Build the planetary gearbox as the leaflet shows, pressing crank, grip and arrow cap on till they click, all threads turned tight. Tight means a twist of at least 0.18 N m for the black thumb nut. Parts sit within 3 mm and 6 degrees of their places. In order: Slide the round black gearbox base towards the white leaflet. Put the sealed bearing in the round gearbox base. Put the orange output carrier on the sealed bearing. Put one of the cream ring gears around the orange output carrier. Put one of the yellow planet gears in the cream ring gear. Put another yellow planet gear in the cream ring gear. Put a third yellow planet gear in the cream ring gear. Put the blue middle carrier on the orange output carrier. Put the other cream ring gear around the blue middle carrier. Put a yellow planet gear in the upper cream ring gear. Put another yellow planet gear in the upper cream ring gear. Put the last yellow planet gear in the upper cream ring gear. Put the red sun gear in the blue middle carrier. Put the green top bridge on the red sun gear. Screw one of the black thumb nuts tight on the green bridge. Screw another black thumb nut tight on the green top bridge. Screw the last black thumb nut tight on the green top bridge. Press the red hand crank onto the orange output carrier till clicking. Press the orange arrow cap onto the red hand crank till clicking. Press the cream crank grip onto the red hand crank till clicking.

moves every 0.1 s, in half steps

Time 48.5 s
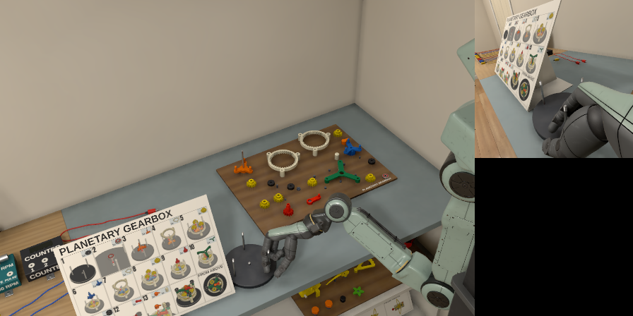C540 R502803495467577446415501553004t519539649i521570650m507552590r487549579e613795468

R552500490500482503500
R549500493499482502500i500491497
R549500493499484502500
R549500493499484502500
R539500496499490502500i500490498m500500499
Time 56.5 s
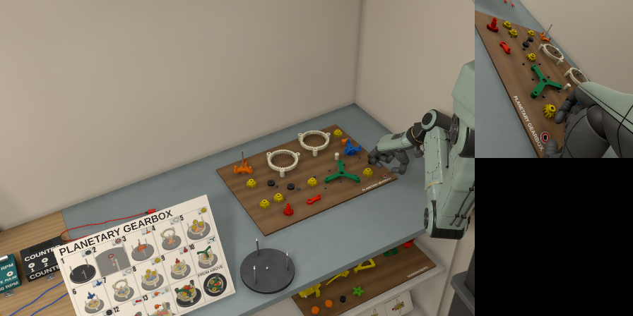C540 R603803594499600501417499556018t522530629i523582631m508552589r487549580e617764498

R500492500500516500500
R500484500500532500500
R501490498500548500500
R501500498502560501500
R500512500503552500500
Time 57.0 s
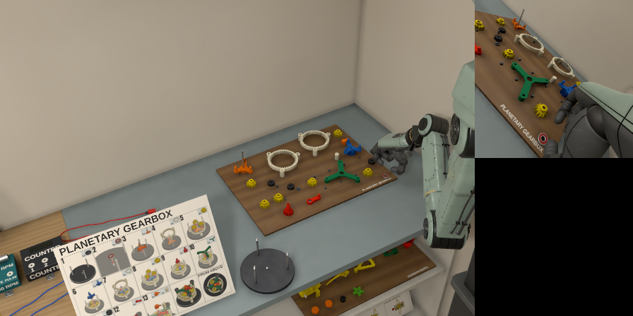C540 R604801594499600501442498581018t522530629i523582631m508552589r487549580e615767490

R500518500501534498500
R500514500500516500500
hold
hold
hold
R500502500
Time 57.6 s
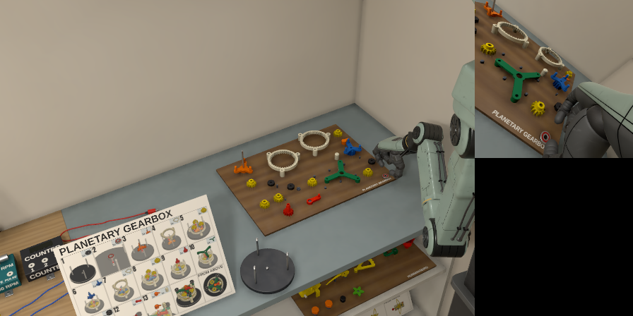C540 R604803594499600502455498589018t522530629i523582631m508552589r487549580e614768485

R500508500
R502510501
R500510500
R500512500
R501512498
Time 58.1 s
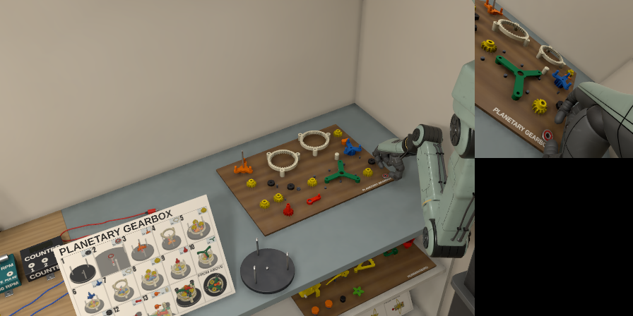C540 R604806594499600502455498589018t522530629i523582631m508552589r487549580e614768485

R501512498
R500510500
R500510500
R500512500
R500512500
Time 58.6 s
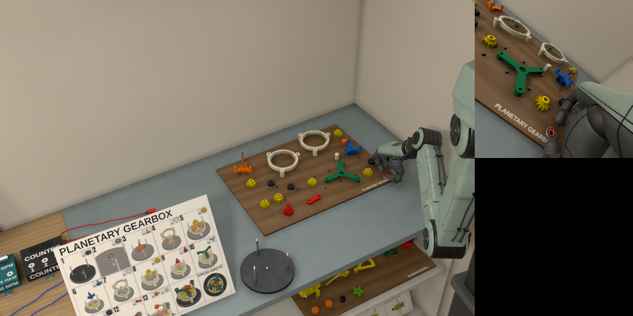C540 R604809594499600502455498589018t522530629i523582631m508552589r487549580e614768484

R500512500
R500510500
R500510500
R500512500
R500514497
